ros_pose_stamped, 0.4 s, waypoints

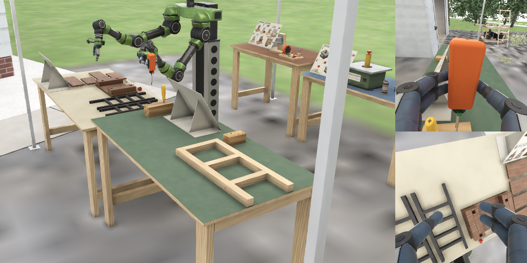R 795 -136 1089, 9 -33 -94, -25 -92 29, 60, tips 0 -39 146, 12 38 146, -12 38 146. L 672 523 1152, 7 96 -28, 100 -8 -4, 35, tips 0 28 145, 12 -24 145, -12 -24 145. Base. Camera 1950 3006 1815, -51 -77 -38, -83 55 0
right_pose: {position: {x: 0.7949, y: -0.1359, z: 1.0888}, orientation: {x: 0.978, y: -0.118, z: 0.067, w: 0.159}}
right_gripper: {position: 0.0596}
right_thumb: {thumb_x: 0.0000, thumb_y: -0.0390, thumb_z: 0.1458}
right_index: {index_x: 0.0115, index_y: 0.0377, index_z: 0.1461}
right_middle: {middle_x: -0.0115, middle_y: 0.0378, middle_z: 0.1461}
left_pose: {position: {x: 0.6725, y: 0.5235, z: 1.1517}, orientation: {x: -0.596, y: -0.532, z: -0.431, w: 0.419}}
left_gripper: {position: 0.0352}
left_thumb: {thumb_x: 0.0000, thumb_y: 0.0279, thumb_z: 0.1450}
left_index: {index_x: 0.0115, index_y: -0.0245, index_z: 0.1453}
left_middle: {middle_x: -0.0115, middle_y: -0.0242, middle_z: 0.1449}
base: {forward: 0.0000, left: 0.0000, turn_left: 0.000}

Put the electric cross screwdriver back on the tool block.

right_pose: {position: {x: 0.7947, y: -0.1363, z: 1.0889}, orientation: {x: 0.978, y: -0.118, z: 0.067, w: 0.159}}
right_gripper: {position: 0.0599}
right_thumb: {thumb_x: 0.0000, thumb_y: -0.0389, thumb_z: 0.1458}
right_index: {index_x: 0.0115, index_y: 0.0380, index_z: 0.1461}
right_middle: {middle_x: -0.0115, middle_y: 0.0381, middle_z: 0.1461}
left_pose: {position: {x: 0.6734, y: 0.5304, z: 1.0459}, orientation: {x: -0.536, y: -0.524, z: -0.474, w: 0.462}}
left_gripper: {position: 0.0205}
left_thumb: {thumb_x: 0.0000, thumb_y: -0.0080, thumb_z: 0.1300}
left_index: {index_x: 0.0115, index_y: 0.0046, index_z: 0.1332}
left_middle: {middle_x: -0.0115, middle_y: 0.0050, middle_z: 0.1322}
base: {forward: 0.0000, left: 0.0002, turn_left: 0.000}
